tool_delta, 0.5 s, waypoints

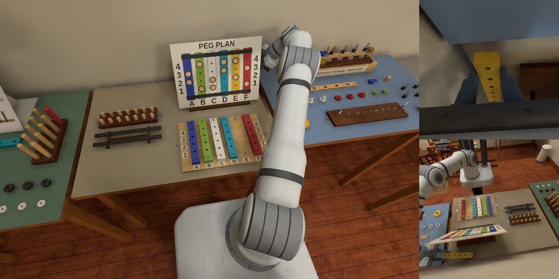R 202 638 825, -58 81 10, 2 14 -99, 29. Base. Camera 675, 0 83 55, 100 0 0

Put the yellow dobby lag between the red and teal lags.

R601558344497499496489 B500500500
